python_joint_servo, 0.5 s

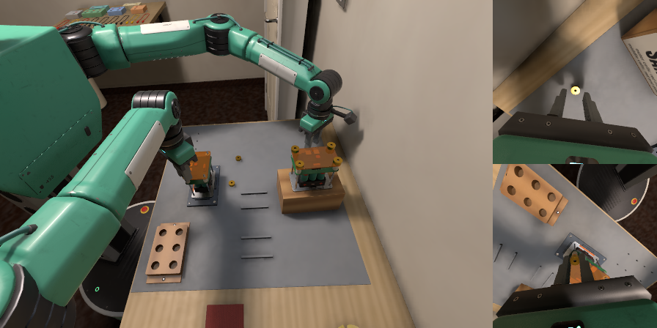R joints 94 13 -95 114 -88 85 -141, 422 44 118, 0 0 -100, -88 48 0, 18. L joints 87 34 -99 61 93 -80 -6, 748 305 40, -1 0 -100, -56 -83 1, 33. Torso joints 578. Base. Camera 707 -286 592, -21 63 -75, 97 24 -7
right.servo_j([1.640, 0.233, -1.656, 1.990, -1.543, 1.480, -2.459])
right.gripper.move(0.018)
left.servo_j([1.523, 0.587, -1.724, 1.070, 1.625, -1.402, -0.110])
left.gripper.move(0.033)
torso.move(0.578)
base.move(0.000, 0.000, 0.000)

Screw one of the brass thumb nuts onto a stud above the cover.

right.servo_j([1.659, 0.235, -1.675, 1.992, -1.532, 1.457, -1.362])
right.gripper.move(0.000)
